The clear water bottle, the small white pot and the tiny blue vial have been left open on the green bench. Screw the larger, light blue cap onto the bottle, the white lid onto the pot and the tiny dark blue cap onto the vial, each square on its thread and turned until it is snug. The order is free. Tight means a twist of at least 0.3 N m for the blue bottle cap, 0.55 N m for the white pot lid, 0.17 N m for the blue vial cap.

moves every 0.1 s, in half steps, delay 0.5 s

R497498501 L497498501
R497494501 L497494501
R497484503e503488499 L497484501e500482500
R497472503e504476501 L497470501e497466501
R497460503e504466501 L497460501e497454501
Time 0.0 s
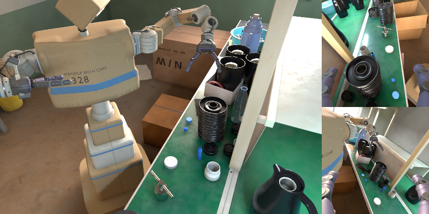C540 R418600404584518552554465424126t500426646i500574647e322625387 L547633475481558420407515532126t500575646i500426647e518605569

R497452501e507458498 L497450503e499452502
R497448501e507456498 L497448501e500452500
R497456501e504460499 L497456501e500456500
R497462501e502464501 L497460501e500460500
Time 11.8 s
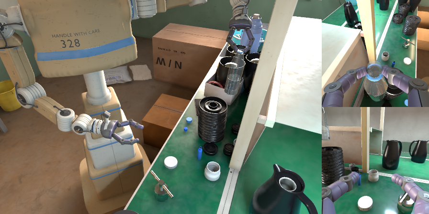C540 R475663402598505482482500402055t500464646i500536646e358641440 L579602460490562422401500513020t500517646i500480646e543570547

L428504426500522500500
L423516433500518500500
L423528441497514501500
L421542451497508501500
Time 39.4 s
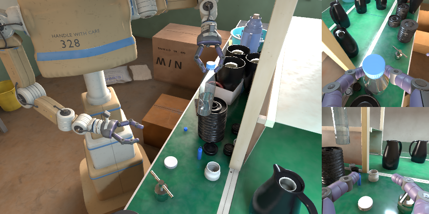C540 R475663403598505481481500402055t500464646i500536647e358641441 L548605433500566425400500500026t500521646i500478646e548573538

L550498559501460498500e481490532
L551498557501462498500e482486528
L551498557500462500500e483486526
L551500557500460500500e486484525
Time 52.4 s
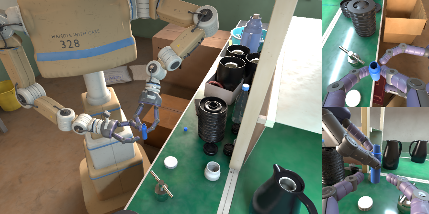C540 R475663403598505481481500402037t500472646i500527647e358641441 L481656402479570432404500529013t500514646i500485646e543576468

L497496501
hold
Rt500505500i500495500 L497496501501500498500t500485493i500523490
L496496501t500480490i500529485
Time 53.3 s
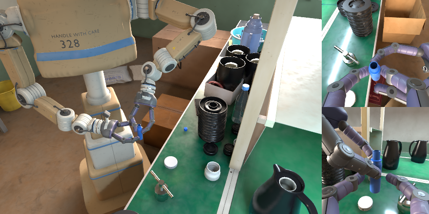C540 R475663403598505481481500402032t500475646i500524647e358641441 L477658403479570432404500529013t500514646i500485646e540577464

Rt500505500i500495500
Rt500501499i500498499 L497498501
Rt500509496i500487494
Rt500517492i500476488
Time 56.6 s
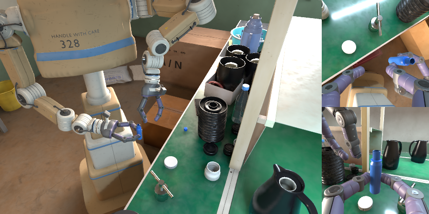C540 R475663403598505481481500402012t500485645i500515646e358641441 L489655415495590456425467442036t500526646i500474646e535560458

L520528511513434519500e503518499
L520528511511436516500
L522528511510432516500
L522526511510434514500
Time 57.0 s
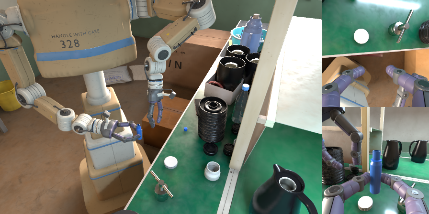C540 R475663403598505481481500402012t500485645i500515646e358641441 L494663418499594465472466410036t500526646i500474646e536566458

L520526515510432514500
L521526520508432513500
L523524525508432513500
L527522528507432511500e511516516
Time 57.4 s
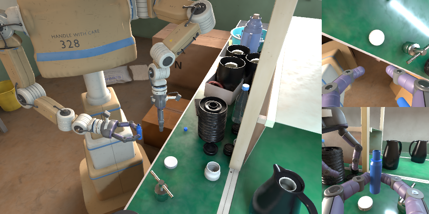C540 R475663403598505481481500402012t500485645i500515646e358641441 L499670420502596474522474406036t500526646i500474646e537570459

L525518532506432508500
L524516537504432508500
L526518542503430509500
L527516540503430509500
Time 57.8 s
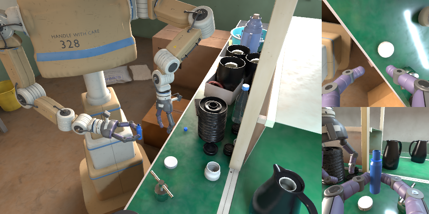C540 R475663403598505481481500402012t500485645i500515646e358641441 L503675423502598481562483423036t500526646i500474646e538575461

L529516541504432508500
L527516540504432508500
L527516540504432508500e515510532
L526518542504430506500
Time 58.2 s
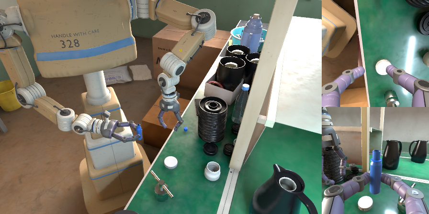C540 R475663403598505481481500402012t500485645i500515646e358641441 L510680430503599487595493468036t500526646i500474646e542579468

L527516540503432505500
L527516540503432505500
L527516540505432504500
L527516540505432504500
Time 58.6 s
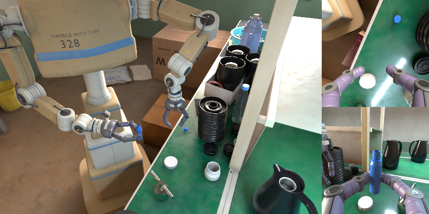C540 R475663403598505481481500402012t500485645i500515646e358641441 L515684438503600491599499512036t500526646i500474646e545582474

L525516538503436503500
L522514535503442503500
L516510528503454503500e504500518
L512506521502464501500
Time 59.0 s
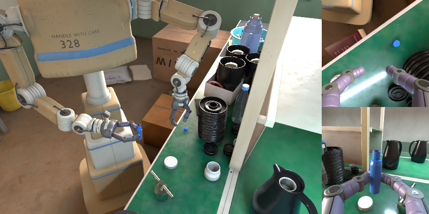C540 R475663403598505481481500402012t500485645i500515646e358641441 L521688447502600494581502559036t500526646i500474646e549585482

L510502516502476501500
L503500509500486500500
hold
L497498501500498500500
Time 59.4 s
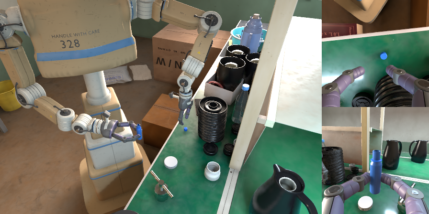C540 R475663403598505481481500402012t500485645i500515646e358641441 L527692455501600499544501590036t500526646i500474646e550587490

hold
hold
L497502501
L497510501
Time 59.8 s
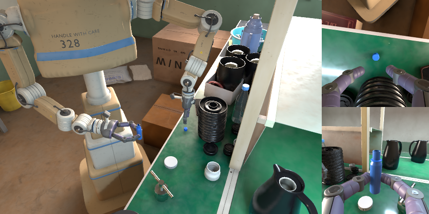C540 R475663403598505481481500402012t500485645i500515646e358641441 L530694458500600500526500597036t500526646i500474646e551587492

L497522503
L497530501
L497538501
L497542501
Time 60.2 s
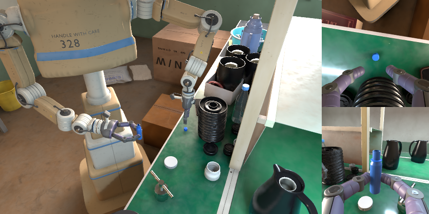C540 R475663403598505481481500402012t500485645i500515646e358641441 L530694458500600500525500597036t500526646i500474646e551587492

L497538501
L497534501
L497526501
L499518502
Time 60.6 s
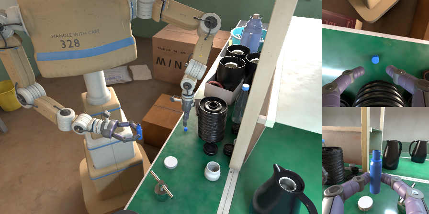C540 R475663403598505481481500402012t500485645i500515646e358641441 L530699458500600500525500597036t500526646i500474646e550590491

L499512504
L497506501
hold
hold
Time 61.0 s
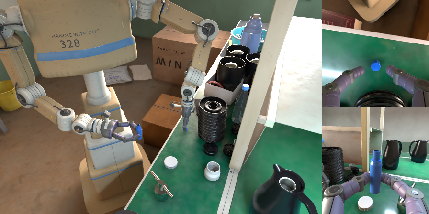C540 R475663403598505481481500402012t500485645i500515646e358641441 L529708458500600500525500597036t500526646i500474646e547595489

Lt500496500i500504500
L500498500
Lt500496500
Lt500496500i500504500
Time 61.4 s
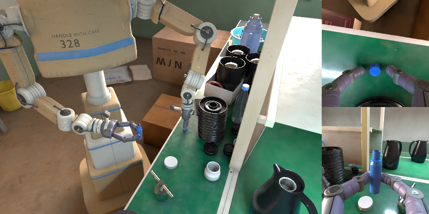C540 R475663403598505481481500402012t500485645i500515646e358641441 L530711458500600500525500597036t500526646i500474646e546598488

Rt500521490i500472486 Lt500496500i500504500
Lt500495500i500504500
Lt500495500i500504500
Lt500495500i500504500
Lt500495500i500504500
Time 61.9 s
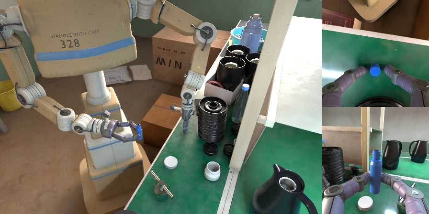C540 R475663403598505481481500402012t500485645i500515646e358641441 L530711458500600500525500597029t500523646i500477646e546598488

L496496499t500495500i500504500
L496492499t500497500i500501500
L497486501t500496498i500507497
L496476501t500491496i500516494
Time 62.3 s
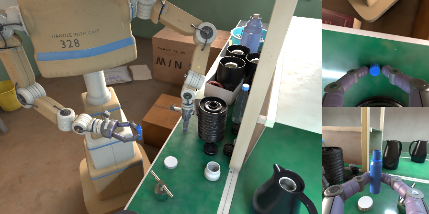C540 R475663403598505481481500402012t500486645i500515646e358641441 L530711458500600500525500597019t500518646i500482646e546598488

L492464497t500487494i500521491
L485450493500498500500e509472497
L477438488500494500500t500486494e509466490
L465428478500492500500
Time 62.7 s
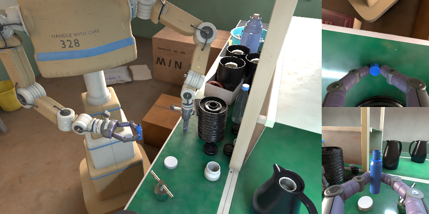C540 R475663403598505481481500402012t500486645i500515646e358641441 L530711458500600500525500597015t500515647i500484647e546597488

L453422470500490500500
L442422464502488501500
L433422459502486501500
L430420456502486501500
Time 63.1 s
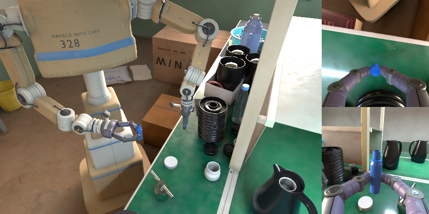C540 R475663403598505481481500402012t500486645i500515646e358641441 L528703457500600500524501597012t500514646i500486646e549591489

L429420453501484498500e474466426
L430422450500484500500e461444413
L434422445502484501500e455428414
L440424438502482501500e450430422
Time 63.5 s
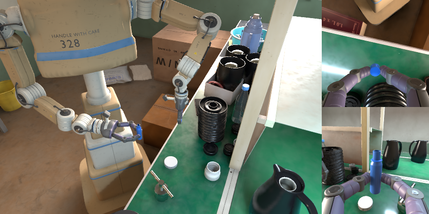C540 R475663403598505481481500402012t500486645i500515646e358641441 L520689451500600499517501599012t500514646i500486646e549587484

L446428434500482500500e447432436
L450428429500482500500e445438444
L455430426500482500500e440444451
L458436423500482500500e440446457
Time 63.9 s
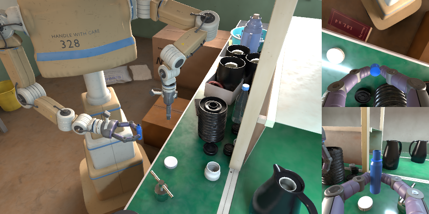C540 R475663403598505481481500402012t500486645i500515646e358641441 L505673441500600499506501600012t500514646i500486646e543579469

L458440423500482500500e437454460
L461456434500486500500e442474466
L457468444499488502500
L461484458497492501500
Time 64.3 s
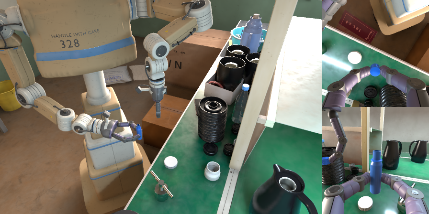C540 R475663403598505481481500402012t500486645i500515646e358641441 L493656425500600500492500600012t500514646i500486646e529561452

L466496470498494499500
L470506482
L477510488
L485508495
